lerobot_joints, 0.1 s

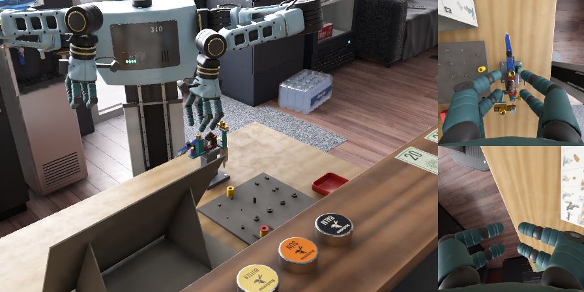R joints 117 41 -96 108 -75 105 -130, 429 -173 1120, 5 -20 -98, 96 26 0, 18, tips 19 -17 109, 19 17 109, -19 17 109, -19 -17 109. L joints 112 58 -106 135 -82 74 -74, 357 134 1013, 9 -16 -98, -86 -51 1, 30, tips 19 23 131, 19 -23 131, -19 -23 131, -19 23 131. Torso joints 712. Base. Camera 1593 21 1639, -86 11 -49, 14 99 -3
{"right_j1.pos": 116.7, "right_j2.pos": 41.4, "right_j3.pos": -95.6, "right_j4.pos": 108.4, "right_j5.pos": -74.9, "right_j6.pos": 104.5, "right_j7.pos": -129.6, "right_grip.pos": 16, "right_thumb_x.pos": 18.6, "right_thumb_y.pos": -17.1, "right_thumb_z.pos": 108.6, "right_index_x.pos": 18.6, "right_index_y.pos": 17.4, "right_index_z.pos": 108.8, "right_middle_x.pos": -18.6, "right_middle_y.pos": 17.4, "right_middle_z.pos": 109.2, "right_ring_x.pos": -18.6, "right_ring_y.pos": -17.2, "right_ring_z.pos": 109.2, "left_j1.pos": 112.3, "left_j2.pos": 58.4, "left_j3.pos": -105.8, "left_j4.pos": 135.2, "left_j5.pos": -82.1, "left_j6.pos": 73.8, "left_j7.pos": -74.2, "left_grip.pos": 26, "left_thumb_x.pos": 18.7, "left_thumb_y.pos": 22.7, "left_thumb_z.pos": 131.2, "left_index_x.pos": 18.6, "left_index_y.pos": -23.0, "left_index_z.pos": 130.9, "left_middle_x.pos": -18.6, "left_middle_y.pos": -22.8, "left_middle_z.pos": 131.2, "left_ring_x.pos": -18.6, "left_ring_y.pos": 23.1, "left_ring_z.pos": 131.0, "t1.pos": 711.7, "forward.pos": 0.0, "left.pos": 0.0, "turn_left.pos": 0.0}

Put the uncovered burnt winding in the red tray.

{"right_j1.pos": 116.6, "right_j2.pos": 41.4, "right_j3.pos": -95.7, "right_j4.pos": 108.2, "right_j5.pos": -75.1, "right_j6.pos": 104.5, "right_j7.pos": -129.8, "right_grip.pos": 16, "right_thumb_x.pos": 18.6, "right_thumb_y.pos": -17.2, "right_thumb_z.pos": 108.5, "right_index_x.pos": 18.6, "right_index_y.pos": 17.5, "right_index_z.pos": 108.7, "right_middle_x.pos": -18.6, "right_middle_y.pos": 17.6, "right_middle_z.pos": 109.3, "right_ring_x.pos": -18.6, "right_ring_y.pos": -17.4, "right_ring_z.pos": 109.3, "left_j1.pos": 108.6, "left_j2.pos": 67.2, "left_j3.pos": -107.9, "left_j4.pos": 140.0, "left_j5.pos": -88.9, "left_j6.pos": 66.3, "left_j7.pos": -80.4, "left_grip.pos": 26, "left_thumb_x.pos": 18.8, "left_thumb_y.pos": 22.6, "left_thumb_z.pos": 131.1, "left_index_x.pos": 18.6, "left_index_y.pos": -23.1, "left_index_z.pos": 130.9, "left_middle_x.pos": -18.6, "left_middle_y.pos": -22.8, "left_middle_z.pos": 131.1, "left_ring_x.pos": -18.6, "left_ring_y.pos": 23.2, "left_ring_z.pos": 131.0, "t1.pos": 711.7, "forward.pos": 0.0, "left.pos": 0.0, "turn_left.pos": 0.0}
